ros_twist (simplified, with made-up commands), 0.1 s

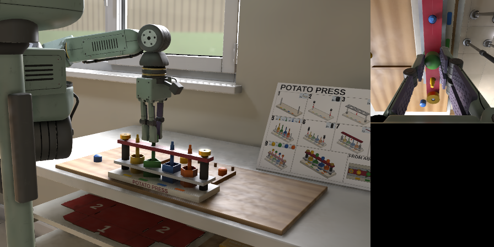R 541 -13 948, 1 0 -100, -100 -9 -1, 24. Base. Camera -202 -748 1184, 75 63 -19, 65 -76 3

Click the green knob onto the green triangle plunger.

twist: {linear: {x: 0.000, y: 0.001, z: 0.019}, angular: {x: 0.00, y: 0.00, z: 0.00}}
gripper: {position: 0.014}
cmd_vel: {linear: {x: 0.000, y: 0.000}, angular: {z: 0.00}}
